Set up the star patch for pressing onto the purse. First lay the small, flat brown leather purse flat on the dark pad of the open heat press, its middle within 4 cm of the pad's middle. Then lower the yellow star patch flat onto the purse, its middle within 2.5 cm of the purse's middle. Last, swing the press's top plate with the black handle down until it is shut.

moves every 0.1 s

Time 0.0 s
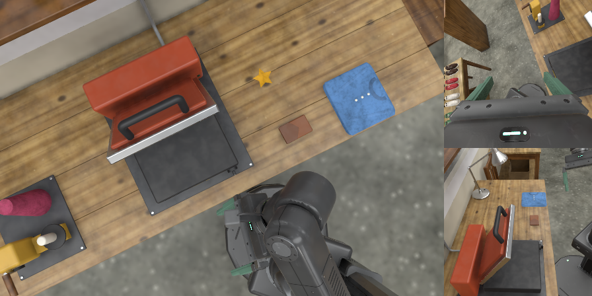C585 R500679218449576460476532592110e564649155

R500500500500500500489
R500506500500498501500
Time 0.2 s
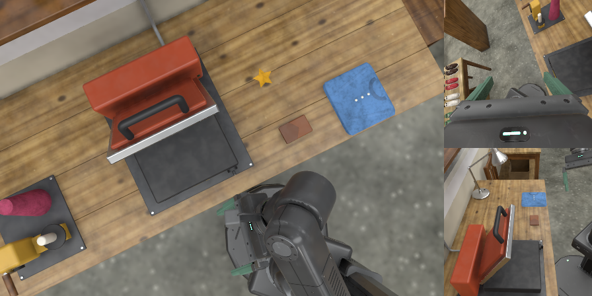C585 R500680218449576460475532592108e564649155

R501514500499495502500
R502525501497491504500
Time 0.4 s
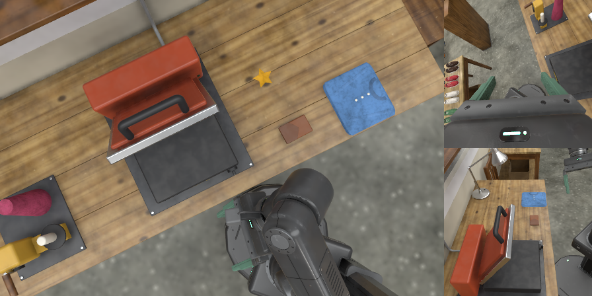C585 R500684218450575457470532590099e563649155

R502534501497487505500
R504541502497485505500
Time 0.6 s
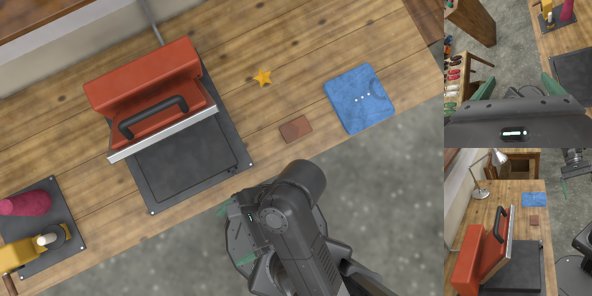C585 R501692218451572450460533586099e561649158

R506545502497483505500
R508547503498482504500
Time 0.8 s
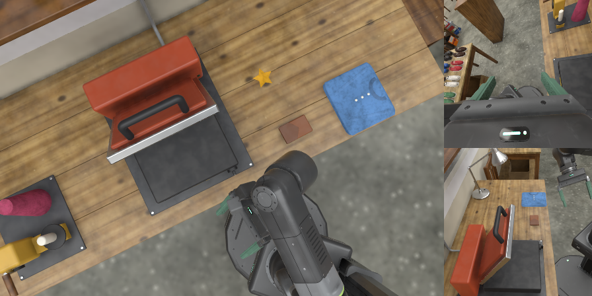C585 R502702218456568442448533579099e559648163

R510546503499481503500
R512543502499481503500
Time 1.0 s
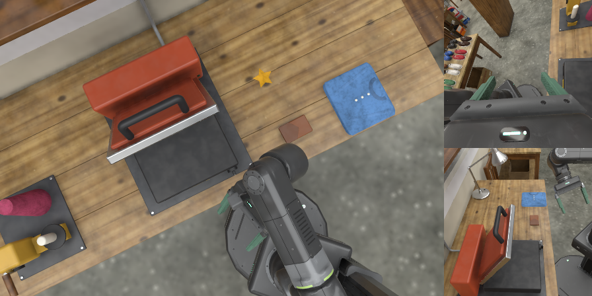C585 R505711219463567436436532570099e556647169

R513540502499481502500
R514537503499481501500
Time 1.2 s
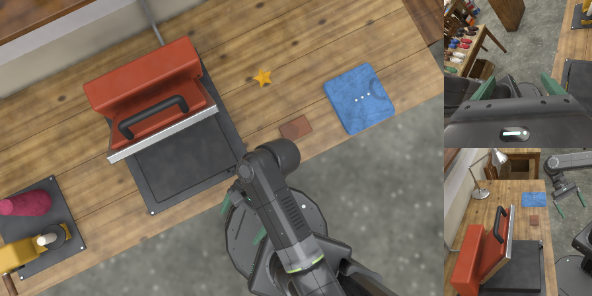C585 R508720220471566430427531560099e552647176

R515534504499481500500
R516531505499481500500
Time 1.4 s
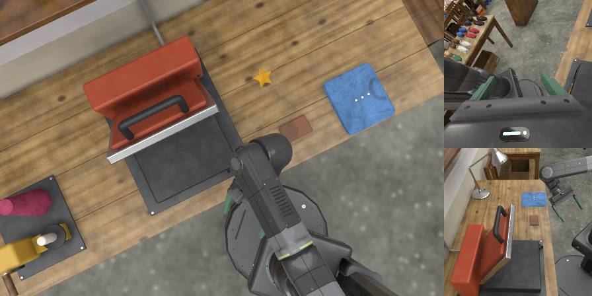C585 R511727221481565426419532549099e549647183

R517529505499481499500
R517526505499481499500
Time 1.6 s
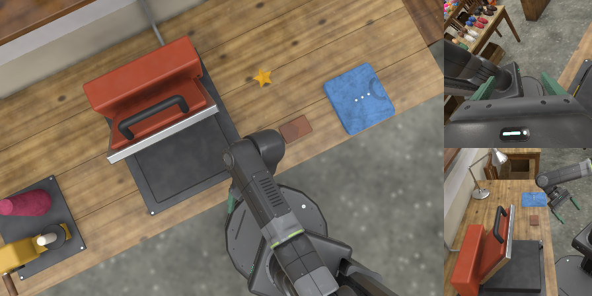C585 R515733222492564424413533537099e545648189

R517523506499480499500
R517522506499480499500
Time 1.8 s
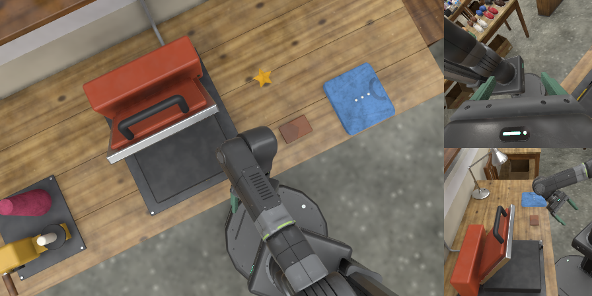C585 R518738224504563422408533523099e542649194

R517521507499481499500
R518520507499481499500
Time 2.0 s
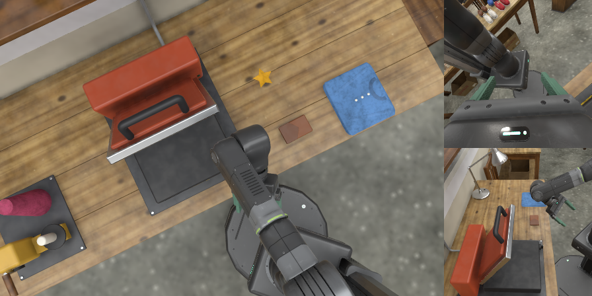C585 R522743226515562423406534509099e539651199

R518520508499481499500
R517520509499481499500
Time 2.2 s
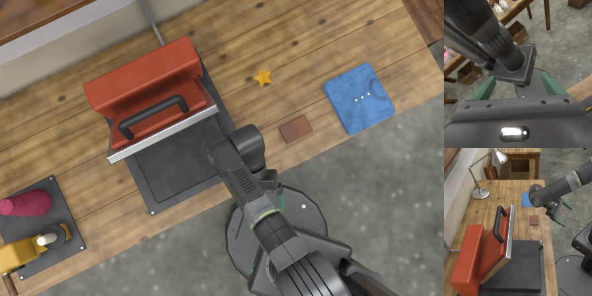C585 R526747227526561425406534496099e536652202

R517519510500481499500
R517518510500480499500
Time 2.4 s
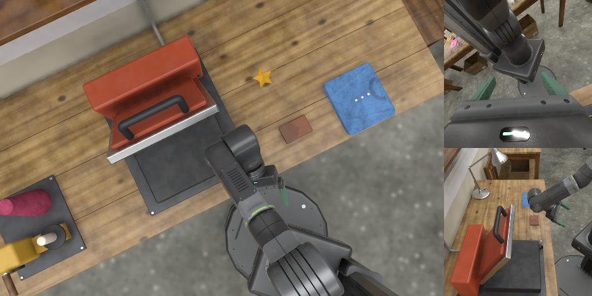C585 R530751230537561430408535482099e533654206

R517518510500480500500
R516518512499481500500
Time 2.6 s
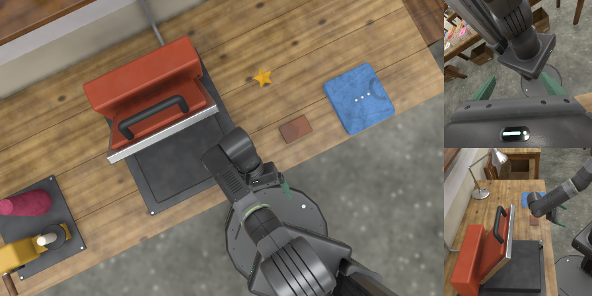C585 R533755232547560435412535469099e530655208

R516518513499481500500
R514519515499481500500
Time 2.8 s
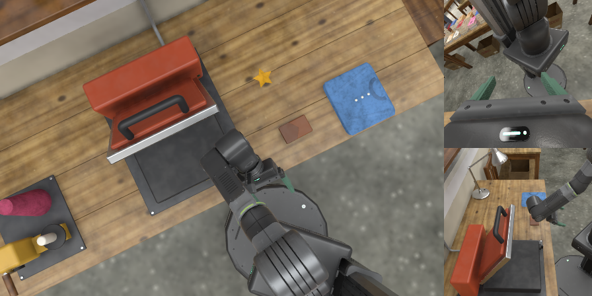C585 R537759236555559442417534456099e527656210

R514518516499481500500
R513518518499481500500
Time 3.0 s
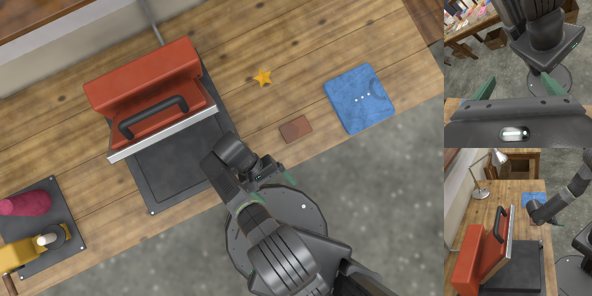C585 R539763240563559449424534444099e524658213

R513518519499480500500
R512518520498480500500
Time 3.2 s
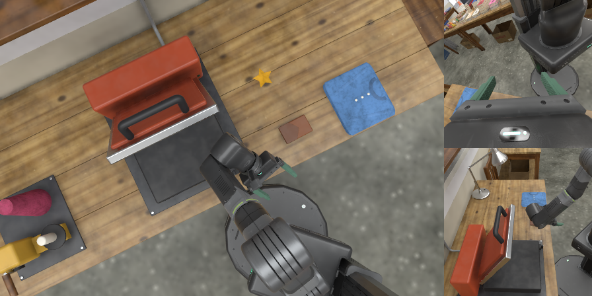C585 R542767244570558458433533433099e522660216

R511518521497481500500
R511518522497481501500
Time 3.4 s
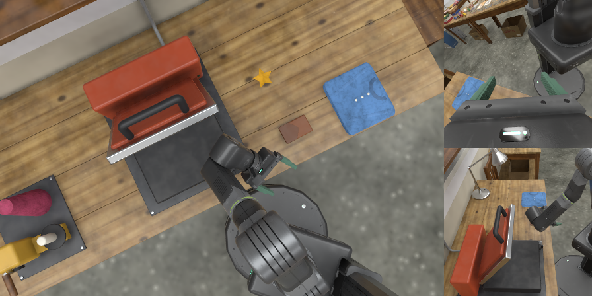C585 R544772249575557467443531424099e519662218

R510518522497481501500
R510517522497481500500
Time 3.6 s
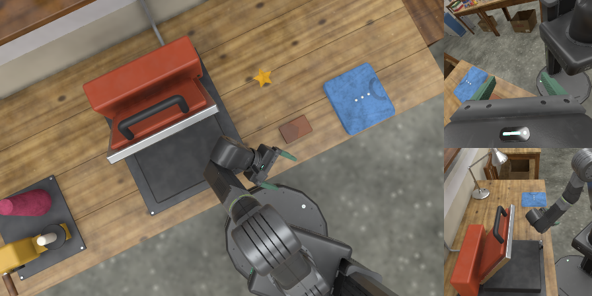C585 R547775254579557476455528416099e518664221

R509517523497481500500
R509517523496481500500
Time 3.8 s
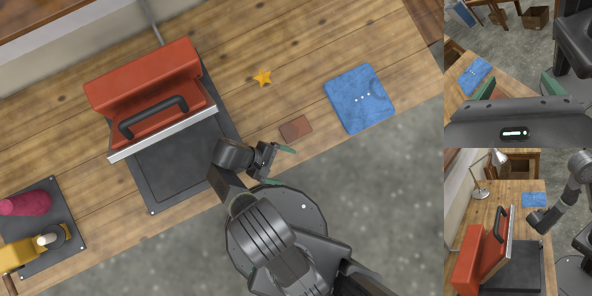C585 R548779259582556486467526409099e516666224

R509517523496481500500
R509517523496481500500
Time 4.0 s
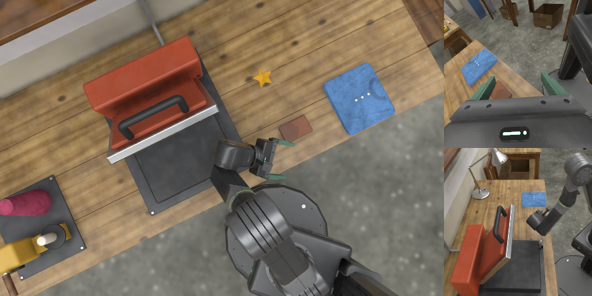C585 R550783264583555496480522405099e515669227

R508517523495481501500
R507518523495482501500
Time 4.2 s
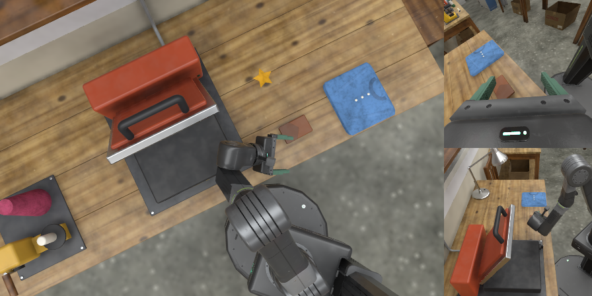C585 R552787270583556505493518402099e515671230

R507517523495482500500
R507517523495481500500
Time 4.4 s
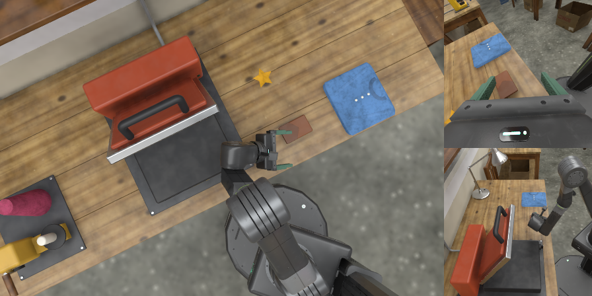C585 R553791275582556514507514401099e515673234

R506517522495481500500
R506517522494482500500
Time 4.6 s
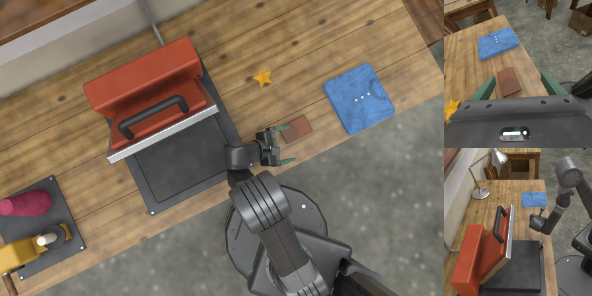C585 R554795280579557522520510403099e516675238

R505517522494482500500
R504516519495483500500
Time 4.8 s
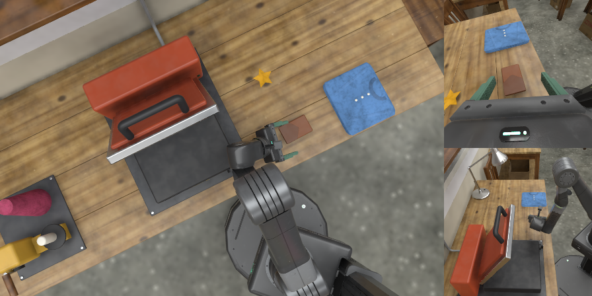C585 R555799285576558530533505406099e518678241

R504513516495486501500
R503510513496489501500
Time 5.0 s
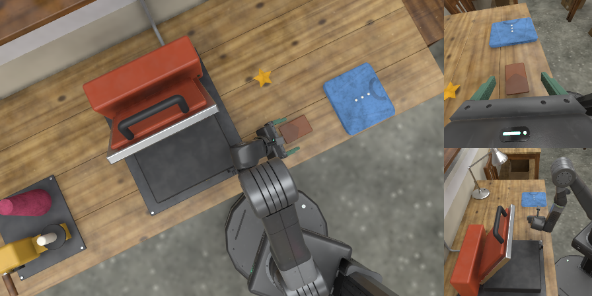C585 R556801288573559534542501409099e521679244

R502507509498491500500
R501504505499495500500
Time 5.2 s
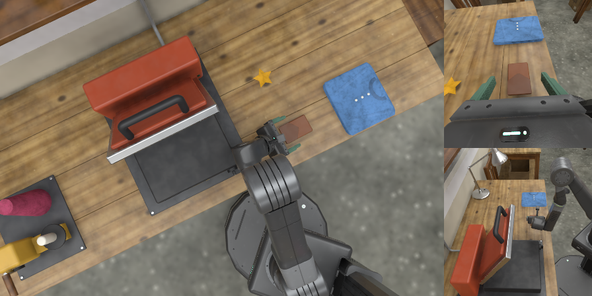C585 R556803290571560538547500412099e522680246

hold
hold
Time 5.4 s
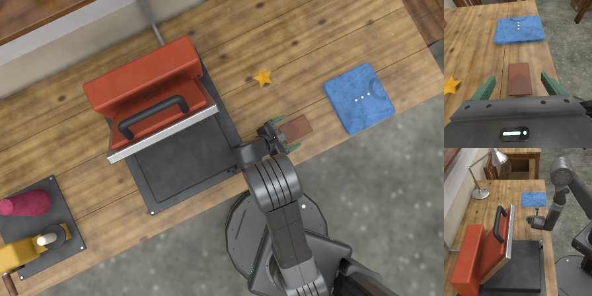C585 R557803291570560538547500412099e523680247

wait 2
R500499499500499500500
hold
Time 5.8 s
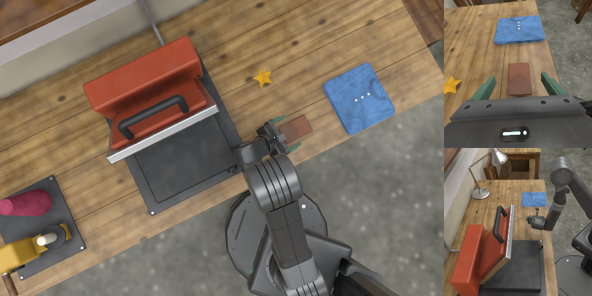C585 R557803291570560538548500412099e523680247

R505504502500500500500
R511511505500501500500
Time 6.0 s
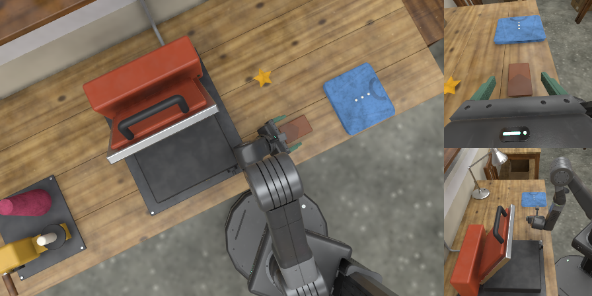C585 R558804291570560538548500412099e524681248

R516516507
R517519508500501500500
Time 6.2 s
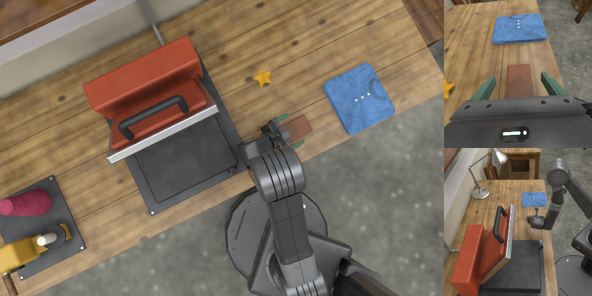C585 R561808293571560537547500412099e526684251

R514520506
R508519503
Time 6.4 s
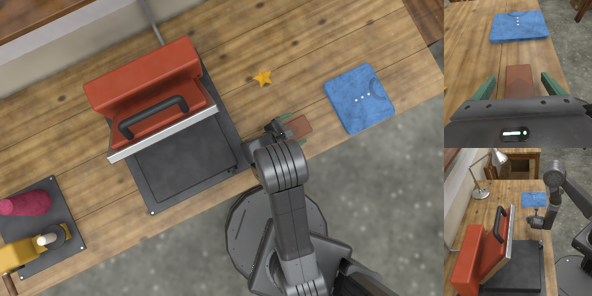C585 R564813295571560537547499412099e528688256

R504516501
R501512500
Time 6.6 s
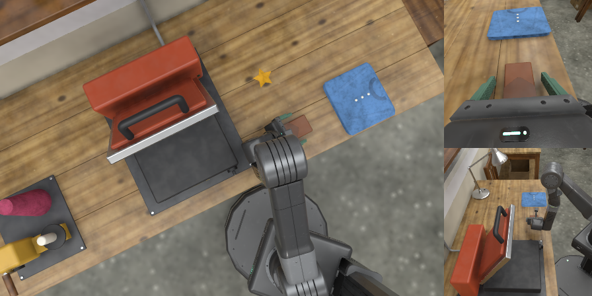C585 R565816295571560537547500412099e529691258

R500508499
hold
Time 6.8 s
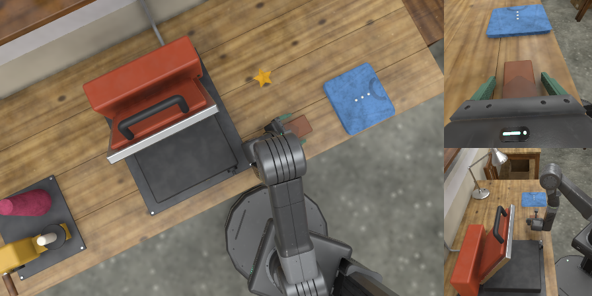C585 R565818295571560537547500412099e529693260

hold
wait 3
R501498498
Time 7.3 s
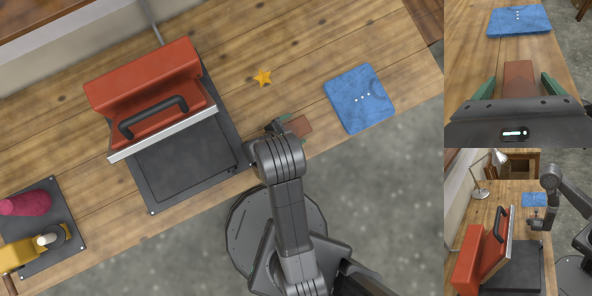C585 R565818295571560537547500412099e529693260

hold
hold
